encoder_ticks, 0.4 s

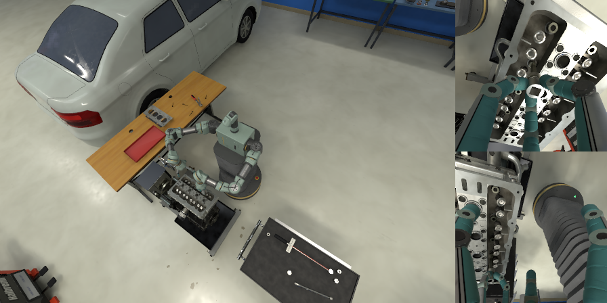R joints 95 48 -83 103 147 -124 -65, 461 -242 1025, -12 9 -99, -96 26 14, 142, tips 0 -83 146, 71 41 147, -71 41 147. L joints 83 8 -77 91 117 -128 0, 524 -21 967, 19 3 -98, 55 83 13, 14, tips 0 22 145, 11 -6 146, -10 -6 145. Torso joints 361. Base. Camera 750 552 2515, -37 -34 -87, -56 82 -9
3126,2596,1106,3216,3722,642,1309,142,0,-83,146,71,41,147,-71,41,147,2989,2138,1176,3078,3377,596,2048,14,0,22,145,11,-6,146,-10,-6,145,361,0,0,2048

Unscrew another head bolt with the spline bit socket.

3126,2596,1106,3216,3722,642,1309,142,0,-83,146,70,40,147,-71,41,147,2985,2139,1185,3083,3385,581,1975,29,0,-11,124,-22,20,113,21,16,114,360,0,0,2048
